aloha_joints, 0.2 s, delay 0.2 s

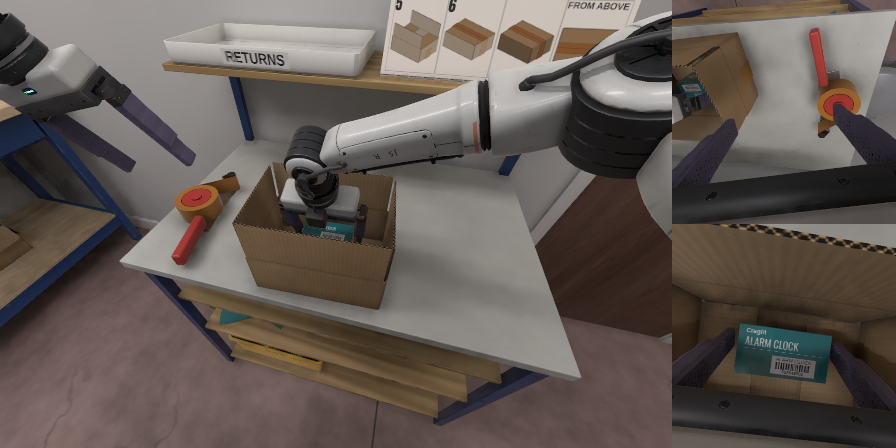R joints 106 -4 -119 77 -86 64 89, 540 41 865, 32 -5 -94, -16 -99 0, 128. L joints 134 64 -120 94 -66 76 19, 517 331 1057, 30 -26 -92, 15 96 -22, 128. Torso joints 323. Base. Head 3 46. Camera 151 4 1294, 70 4 -72, 5 -100 0
[2.331, 1.125, -2.098, 1.646, -1.149, 1.321, 0.338, 1.00, 1.854, -0.068, -2.080, 1.340, -1.506, 1.117, 1.556, 1.00, 0.323, 0.000, 0.000, 0.000, 0.051, 0.798]

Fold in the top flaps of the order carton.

[2.331, 1.125, -2.098, 1.646, -1.150, 1.321, 0.338, 1.00, 1.982, -0.031, -1.971, 1.332, -1.400, 1.251, 1.469, 1.00, 0.323, 0.000, 0.000, 0.000, 0.051, 0.798]
